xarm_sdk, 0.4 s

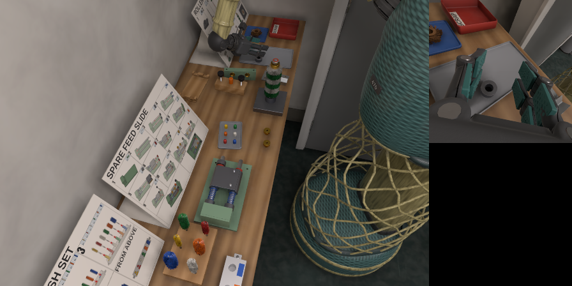R 419 -530 86, -79 -34 -51, -40 92 1, 53. Base. Camera 694 617 1021, -2 -58 -82, -99 11 -5
arm.set_servo_cartesian([418.6, -530.3, 86.3, 178.4, -59.5, -155.2])
arm.set_gripper_position(401)
base.move(0.0, 0.0, 0.0)

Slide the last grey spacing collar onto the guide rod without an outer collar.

arm.set_servo_cartesian([415.9, -537.0, 82.4, 179.3, -60.7, -155.8])
